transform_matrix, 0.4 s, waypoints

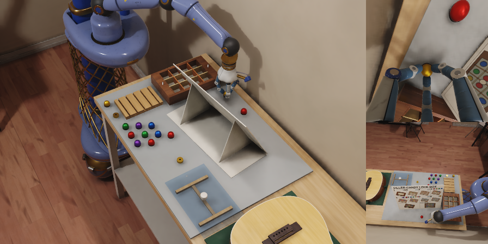R 613 298 41, 0 0 -100, -1 -100 0, 20, tips 0 -19 146, 16 9 146, -15 8 146. Base. Camera 1756 -648 1441, -57 36 -73, 53 85 0
matrix: 1.000 -0.010 0.003 0.613 -0.010 -1.000 0.002 0.298 0.003 -0.002 -1.000 0.041; gripper: 0.020; thumb: 0.000 -0.019 0.146; index: 0.016 0.009 0.146; middle: -0.015 0.008 0.146
base: 0.000 0.000 0.000

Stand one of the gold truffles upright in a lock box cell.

matrix: 1.000 -0.014 -0.003 0.569 -0.014 -1.000 -0.005 0.269 -0.003 0.005 -1.000 0.087; gripper: 0.006; thumb: 0.000 -0.017 0.145; index: 0.011 0.007 0.144; middle: -0.010 0.006 0.144
